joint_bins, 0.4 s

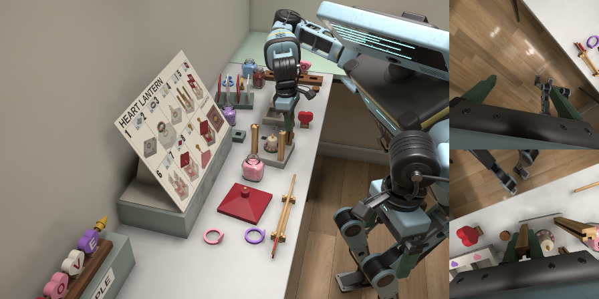R joints 141 56 -101 133 -72 83 112, 360 -204 103, -13 8 -99, 60 80 -1, 18. L joints 21 115 31 105 119 -99 26, 418 436 268, 0 0 -100, 0 -100 0, 110. Torso joints 312. Base. Camera 803 856 889, -16 -77 -61, -97 22 -3

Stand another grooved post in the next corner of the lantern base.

125 128 127 129 125 126 128 0 128 128 128 128 128 128 128 255 128 128 128 128
